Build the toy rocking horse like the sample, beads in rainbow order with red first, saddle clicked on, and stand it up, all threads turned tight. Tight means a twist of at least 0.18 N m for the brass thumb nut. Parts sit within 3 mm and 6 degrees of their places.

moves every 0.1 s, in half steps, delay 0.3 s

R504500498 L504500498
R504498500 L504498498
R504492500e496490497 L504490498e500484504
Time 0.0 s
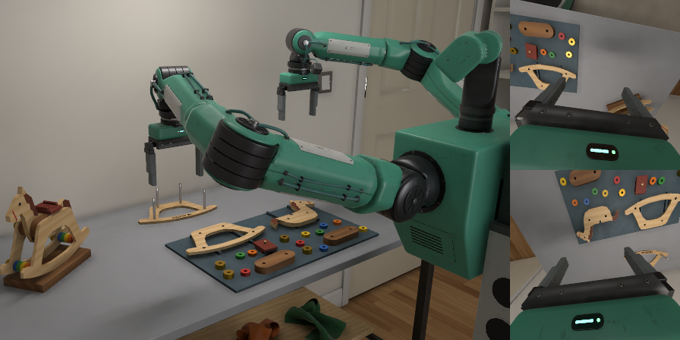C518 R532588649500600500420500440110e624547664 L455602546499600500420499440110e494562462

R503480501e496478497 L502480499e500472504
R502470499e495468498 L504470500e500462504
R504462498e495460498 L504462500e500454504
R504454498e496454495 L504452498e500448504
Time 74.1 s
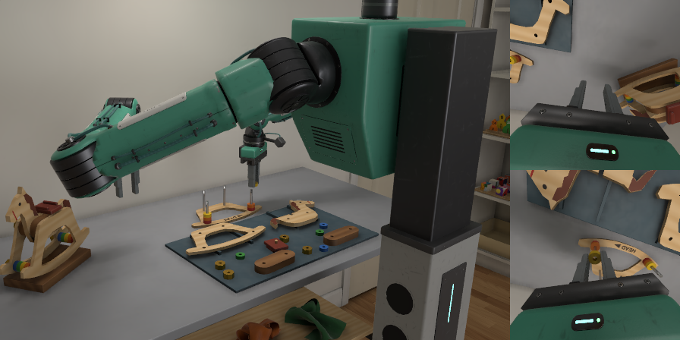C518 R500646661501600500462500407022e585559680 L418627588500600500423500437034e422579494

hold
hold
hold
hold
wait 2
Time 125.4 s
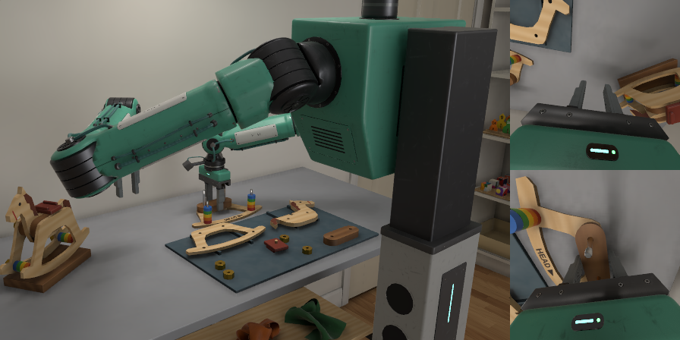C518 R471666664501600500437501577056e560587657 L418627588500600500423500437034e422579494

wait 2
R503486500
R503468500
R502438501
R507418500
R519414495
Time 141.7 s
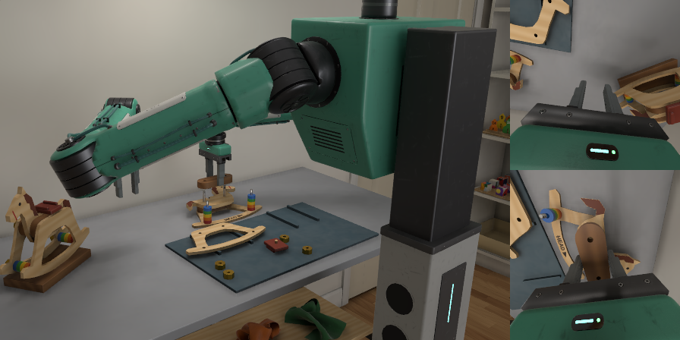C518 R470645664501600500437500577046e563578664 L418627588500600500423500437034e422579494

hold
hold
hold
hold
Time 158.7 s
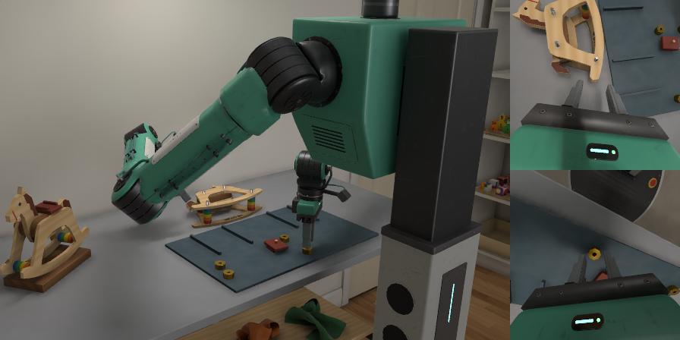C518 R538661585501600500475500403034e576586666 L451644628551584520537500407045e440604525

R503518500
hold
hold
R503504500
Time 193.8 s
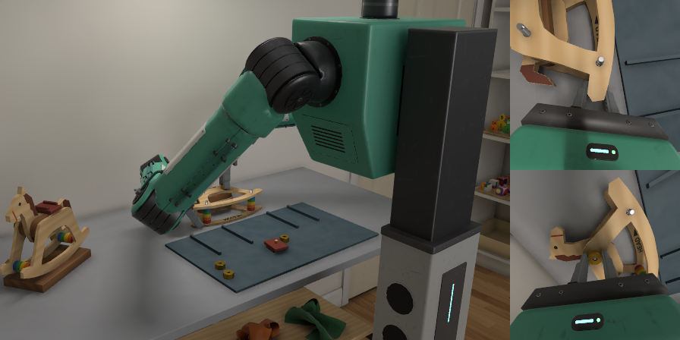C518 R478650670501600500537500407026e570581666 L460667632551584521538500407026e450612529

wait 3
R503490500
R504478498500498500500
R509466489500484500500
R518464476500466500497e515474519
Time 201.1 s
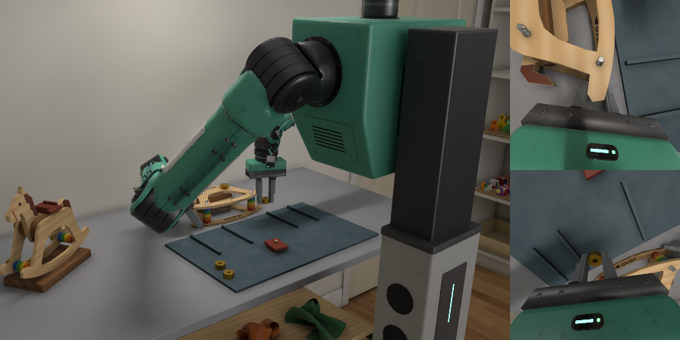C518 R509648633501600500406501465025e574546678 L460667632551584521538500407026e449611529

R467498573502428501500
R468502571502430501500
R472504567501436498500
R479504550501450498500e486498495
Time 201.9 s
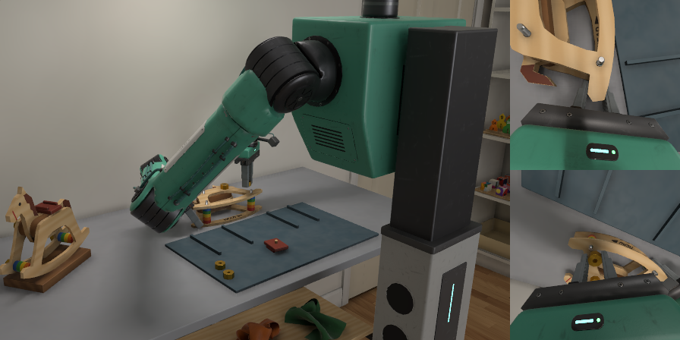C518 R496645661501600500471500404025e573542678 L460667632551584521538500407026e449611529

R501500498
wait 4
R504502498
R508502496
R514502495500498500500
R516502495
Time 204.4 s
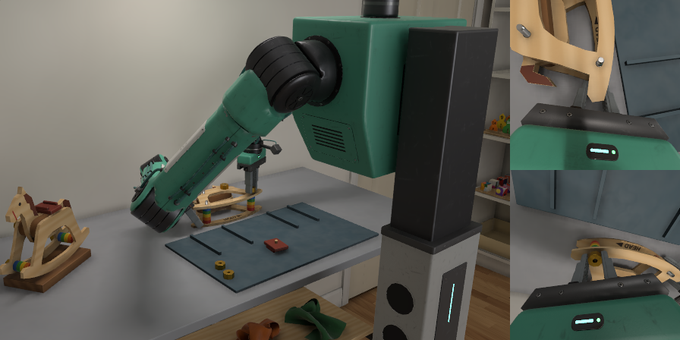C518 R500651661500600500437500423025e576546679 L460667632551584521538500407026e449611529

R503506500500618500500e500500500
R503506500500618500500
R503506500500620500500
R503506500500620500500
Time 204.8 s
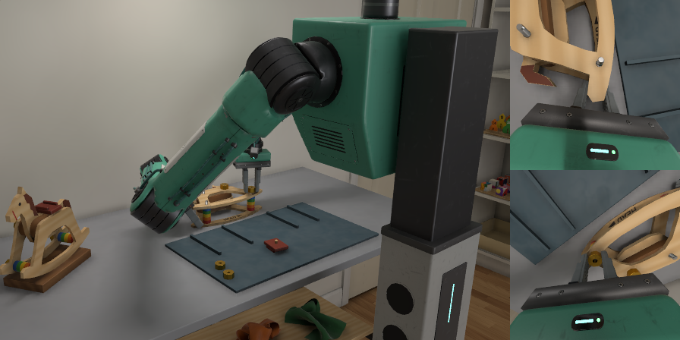C518 R500651661500600500400500496025e576546679 L460667632551584521538500407026e449612529

R503506500500618500500
R504504498500618500500e504500501
R504504498500620500500
R504504498500620500500
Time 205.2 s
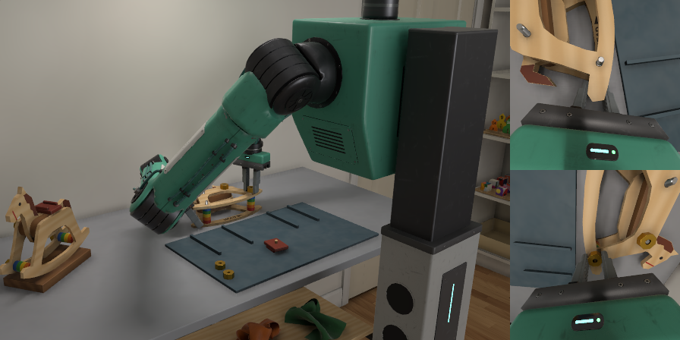C518 R500651661501600500430500572025e576547679 L460667632551584521538500407026e449612529

R504504498500618500500
R504504498500618500500e504502501
R504504498500618500500
R502504497500618500500
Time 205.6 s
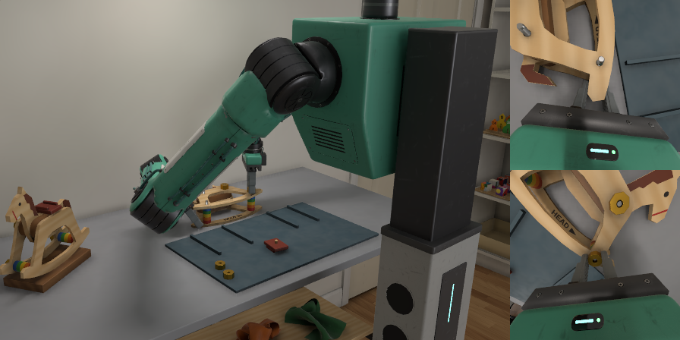C518 R500651661501600500508500600025e577548679 L460667632551584521538500407026e449612529

R502504497500618500500
R502504497500618500500e498504499
R502504497500618500500
R502504497500618500500
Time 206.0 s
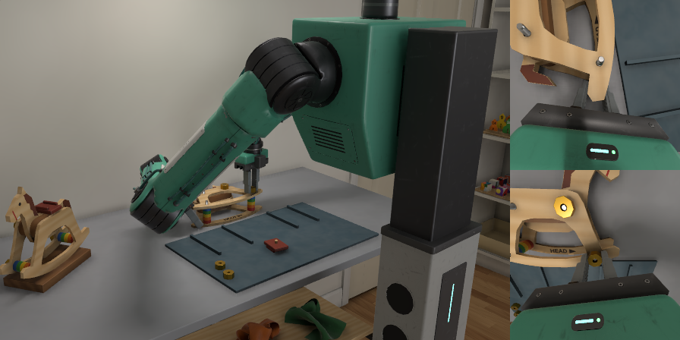C518 R500651661501600500573500569025e578549679 L460667632551584521538500407026e449612529

R502504497500618500500
R502504497500618500500e504504501
R502504497500618500500
R501504498500610500500
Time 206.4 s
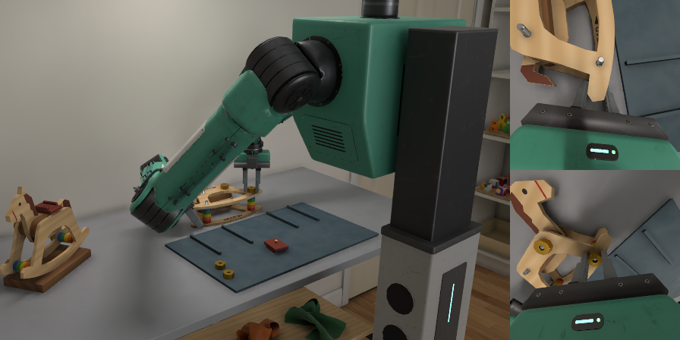C518 R500651661501600500598499481025e579551680 L460667632551584521538500407026e449611529

R500504497500570500500
R500504497500528500500
hold
hold
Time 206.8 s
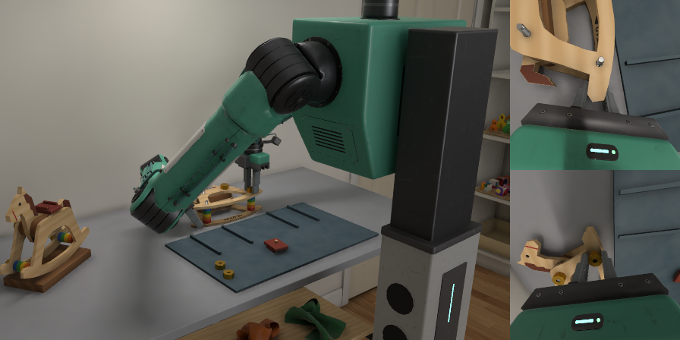C518 R500651661501600500555499417025e580552680 L460667632551584521538500407026e449612529

R501504498500452500510
R501504498500404500500e491492498
R501504498500380500500
R500500497502378501500
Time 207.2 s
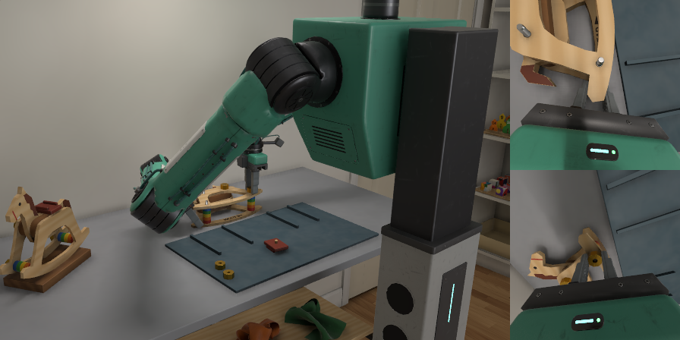C518 R500651661501600500551499414025e580553680 L460667632551584521538500407026e449612529

R502500497502380501500e493488500
R501500498500380500500
R500500500500380500500
R501502498500380500500
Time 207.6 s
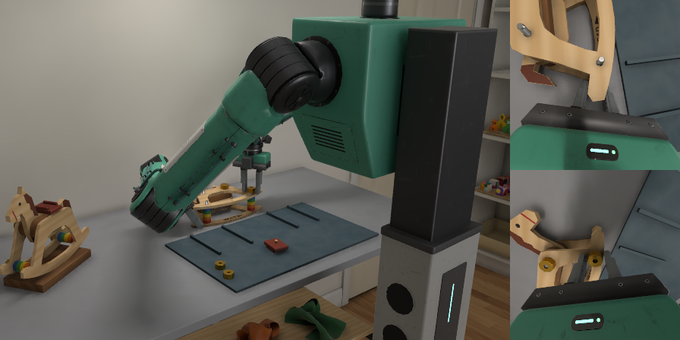C518 R500651661501600500596499473035e579551679 L460667632551584521538500407026e449611529

R501500498500380500500e493486500
R501500498500378500500
R501500498500380500500
R504502498500380500500
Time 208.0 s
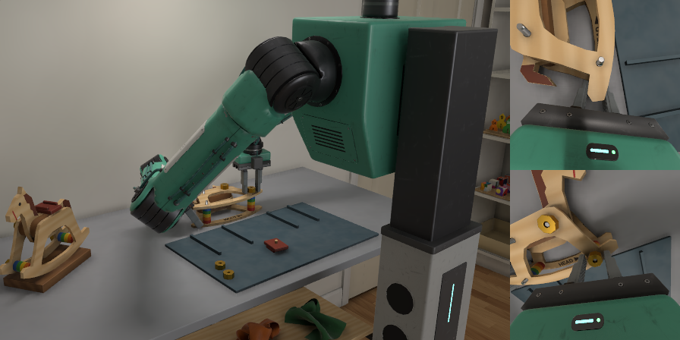C518 R500651661501600500577500563035e578549679 L460667632551584521538500407026e449611529

R503502500500380500500
R501502498500380500500e496488499
R501502498500380500500
R501500498502380501500
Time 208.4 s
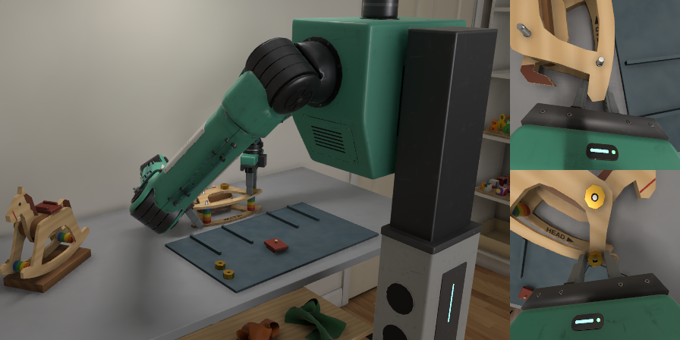C518 R500651661501600500501500600035e577548679 L460667632551584521538500407026e449612529

R500500500500380500500
R500500500500380500500
R501500498500380500500e496492499
R501500498500380500500
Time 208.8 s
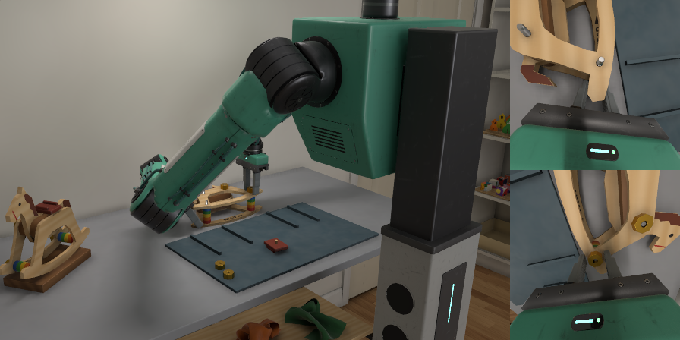C518 R500651661500600500425500567035e576547679 L460667632551584521538500407026e449611529

R501500498500380500500
R503502500500388500500
R503502500500428500500
R501502498500478500481
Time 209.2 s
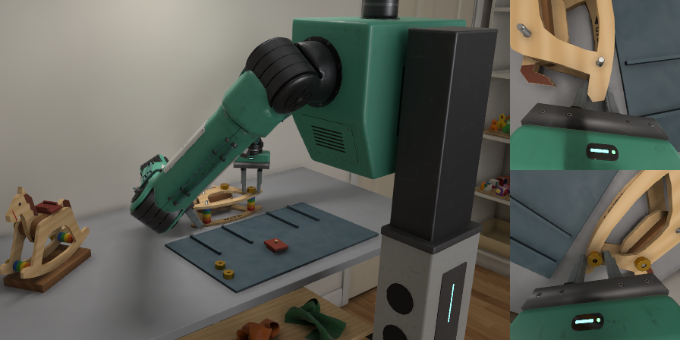C518 R500651661500600500401500486035e576546679 L460667632551584521538500407026e449611529

R501502498500542500500e496496499
R501502498500592500500
R501500498500616500500
R501500498500620500500e500498500
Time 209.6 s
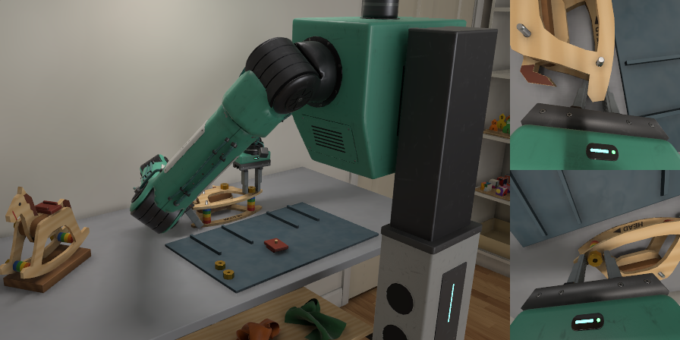C518 R500651661500600500413500450026e576546679 L460667632551584521538500407026e449612529

R501500498500620500500
R501500498500622500500
R501500498500620500500
R501500498500620500500
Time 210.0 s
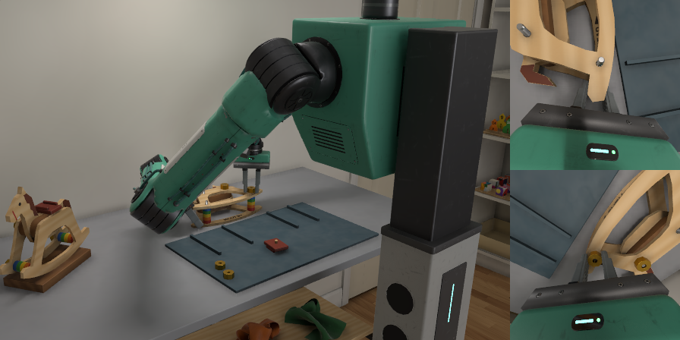C518 R500651661500600500404500529025e576546679 L460667632551584521538500407026e449612529

R501500498500620500500e500498500
R501500498500620500500
R501500498500620500500
R501500498499622502500
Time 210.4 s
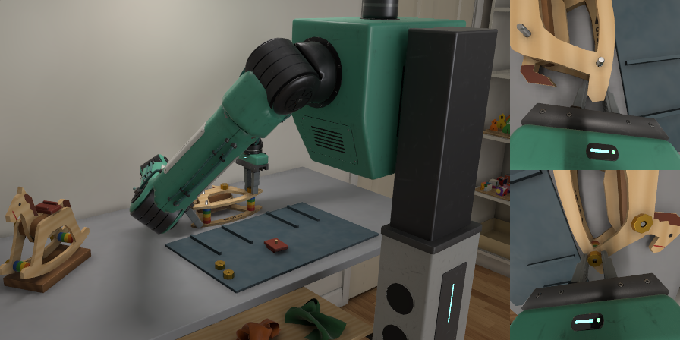C518 R500651661500600500460500592025e577548679 L460667632551584521538500407026e449612529

R503500500500620500500
R501500498500620500500e498504499
R501500498500620500500
R501500498500620500500
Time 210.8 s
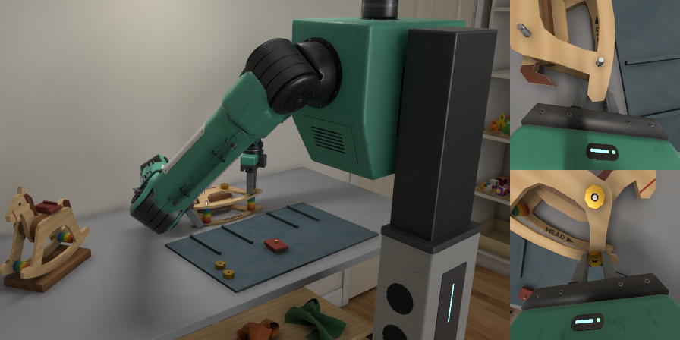C518 R500651661501600500544500590025e578549679 L460667632551584521538500407026e449612529

R501500498500620500500e500502500
R501500498500620500500
R501500498500620500500
R501500498502620501500
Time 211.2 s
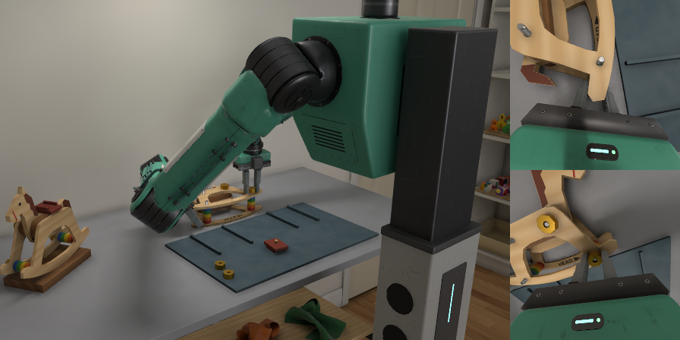C518 R500651661501600500593499536025e578550679 L460667632551584521538500407026e449611529

R501500498502620501500e504504501
R501500498500612500500
R501500498500572500500
R501500498500528503500
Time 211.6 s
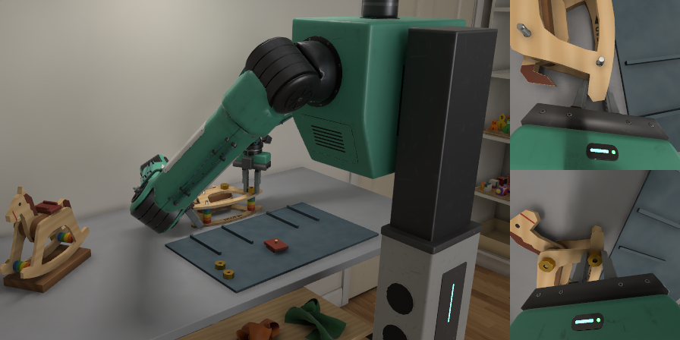C518 R500651661501600500582499443025e579552679 L460667632551584521538500407026e449611529

R501500498500506500500
hold
hold
R501500498500452500510
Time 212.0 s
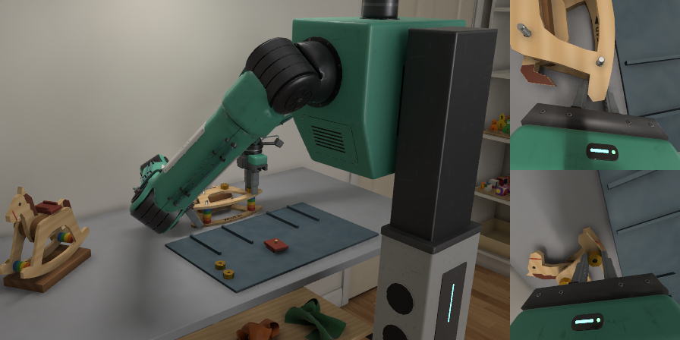C518 R500651661500600500551500414025e579553679 L460667632551584521538500407026e449612529

R501500498500404500500e493486500
R501500498500382500500
R501500498500380500500
R503502500500380500500
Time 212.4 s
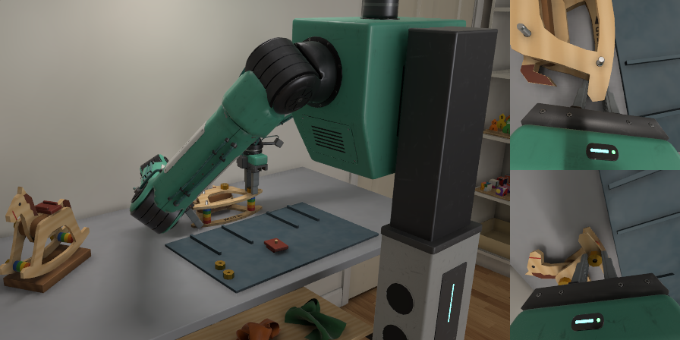C518 R500651661501600500568499427034e579552679 L460667632551584521538500407026e449611529

R503500500502380501500e493488500
R501500498502380501500
R500500497500378500500
R501502498500380500500
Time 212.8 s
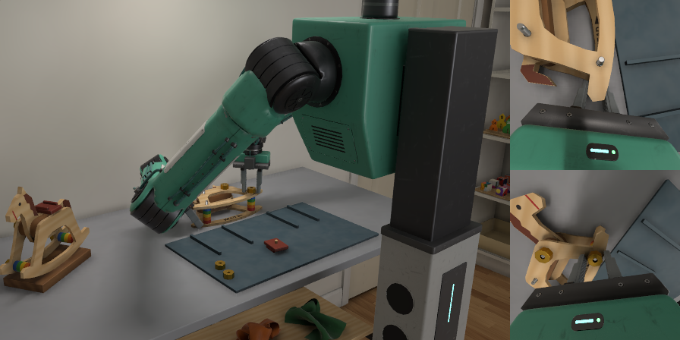C518 R500651661501600500600499504035e578550679 L460667632551584521538500407026e449611529

R503502500500380500500
R503500500500380500500e493486500
R501500498500380500500
R500500497500380500500
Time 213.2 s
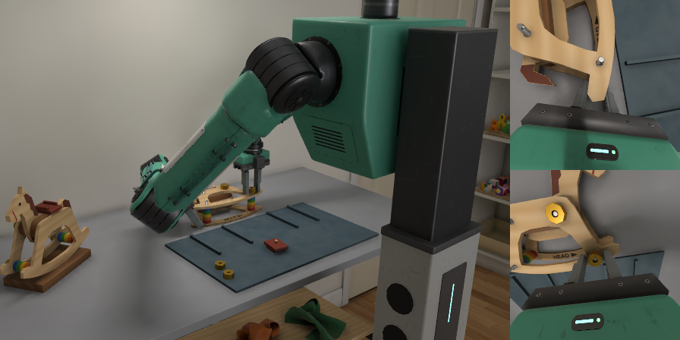C518 R500651661500600500562500579035e578549679 L460667632551584521538500407026e449611529

R501502498500380500500
R503500500500382500500
R503502500500380500500e496490499
R501500498500380500500
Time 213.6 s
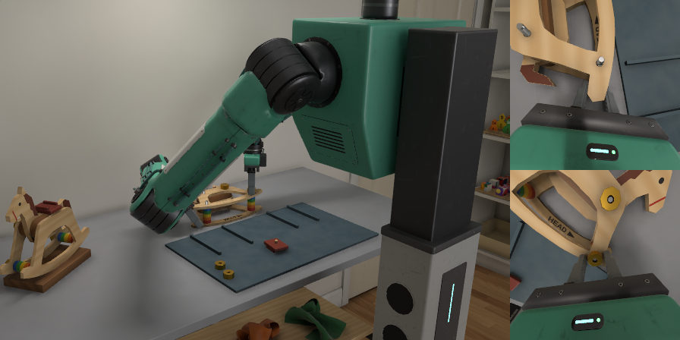C518 R500651661501600500480500598035e577548679 L460667632551584521538500407026e449612529

R498500499502380501500
R501502498500380500500
R503502500500380500500
R503502500500380500500e496492499
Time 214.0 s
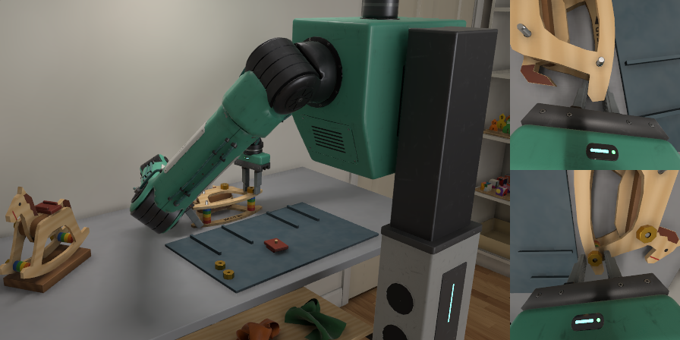C518 R500651661501600500418501558035e576547679 L460667632551584521538500407026e449612529

R501500498500388500500
R501500498500428500500
R501500498500480500481
R501502498500544500500
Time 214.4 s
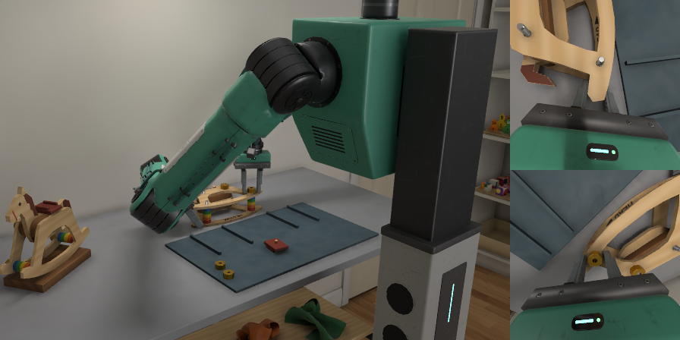C518 R500651661500600500406500466035e576546679 L460667632551584521538500407026e449612529

R501502498500592500500
R501502498500616500500e500498500
R501502498500620500500
R501502498500620500500
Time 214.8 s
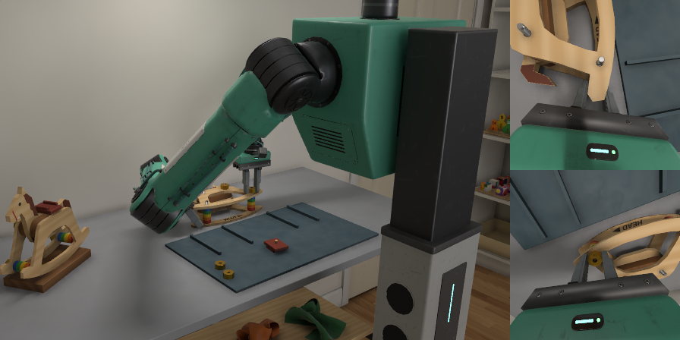C518 R500651661500600500406500466026e576546679 L460667632551584521538500407026e449612529

R501502498500620500500
R501500498500620500500
R501500498500620500500e500498500
R501500498500620500500
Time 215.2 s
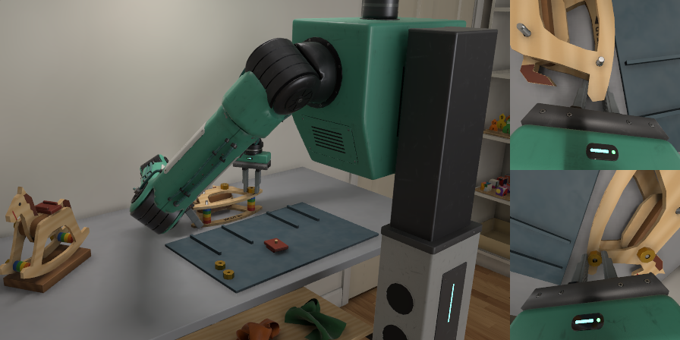C518 R500651661501600500413501549025e576547679 L460667632551584521538500407026e449612529

R501500498500620500500
R501500498500622500500
R501500498500620500500
R501500498500620500500e500498500
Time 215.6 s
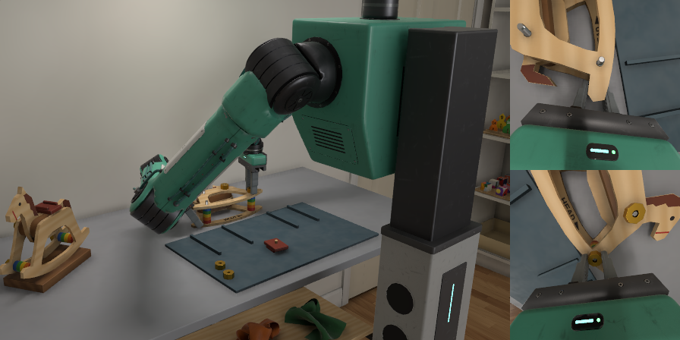C518 R500651661501600500480500598025e577548679 L460667632551584521538500407026e449612529

R501500498500620500500
R501500498500620500500
R501500498500620500500
R501500498500620500500
